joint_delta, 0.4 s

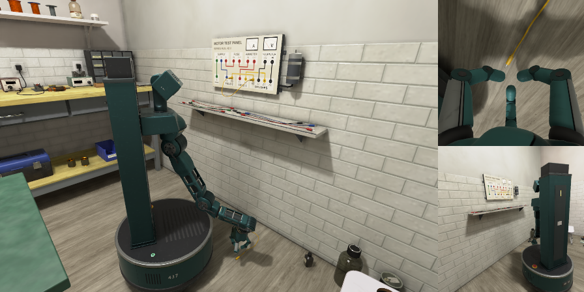R joints 32 21 54 23 -107 37, 392 -143 84, 0 0 -100, 38 -93 0, 24, tips 0 -20 136, 18 10 137, -17 10 136. Torso joints 89. Base. Camera -40 -1054 1133, 30 88 -37, 95 -32 1

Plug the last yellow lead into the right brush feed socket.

R499495521502486507499t500500500i500500499m501499500 T457
